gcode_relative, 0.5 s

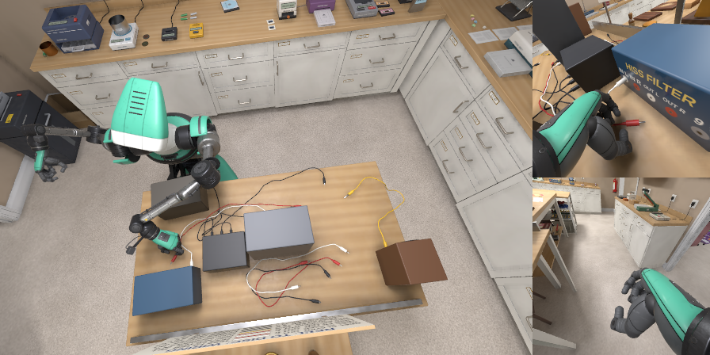R 251 -463 155, 28 40 -87, 82 -58 0, 14, tips 17 27 106, 18 67 108, 6 43 74, -10 40 66, -21 39 60. L 644 36 25, 32 -10 -94, -25 -97 2, 15, tips 17 -26 107, 17 -68 108, 6 -44 74, -10 -41 66, -22 -40 59. Base. Camera 838 490 1110, -43 0 -90, 11 99 -5

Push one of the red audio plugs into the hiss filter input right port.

T1 G91 G1 X0.0 Y0.0 Z0.0 A0.0 B0.0 C0.0 S14.2
T2 G91 G1 X7.0 Y3.4 Z-12.0 A-0.5 B-1.5 C-15.8 S14.9
